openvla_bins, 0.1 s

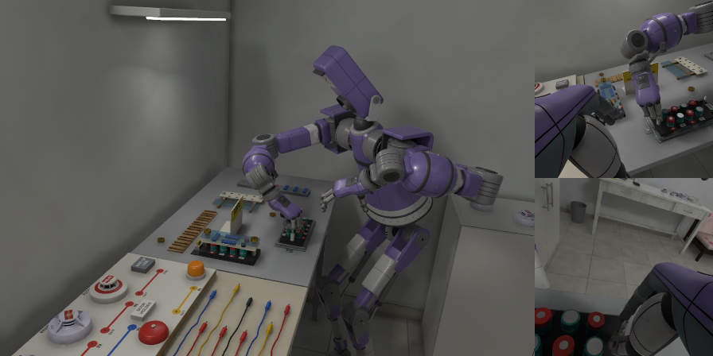R 89 175 1542, 12 83 54, 81 23 -54, 11, tips 15 29 125, 15 65 126, 7 44 74, -10 40 66. L 231 83 1314, 6 71 70, 97 14 -22, 96, tips 15 12 123, 21 -106 124, 4 -106 125, -13 -107 122. Base. Camera 1582, 5 -94 -35

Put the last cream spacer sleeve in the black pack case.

124 118 141 132 140 138 27 128 128 128 128 128 128 128 128 128 128 128 128 128 128 128 128 128 128 255 128 128 128 128 128 128 128 128 128 128 128 128 128 128 128
